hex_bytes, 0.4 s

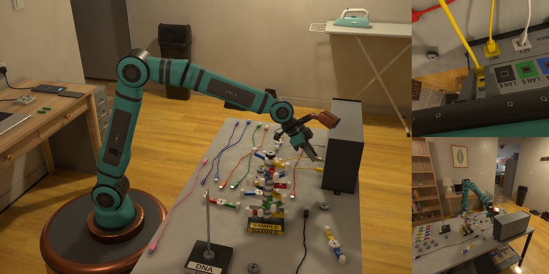R 390 777 1228, 58 79 -19, 32 0 95, 15. Base. Camera 897, -1 49 87, 100 2 0

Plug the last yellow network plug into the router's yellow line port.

78C800868800800800FFF800800800
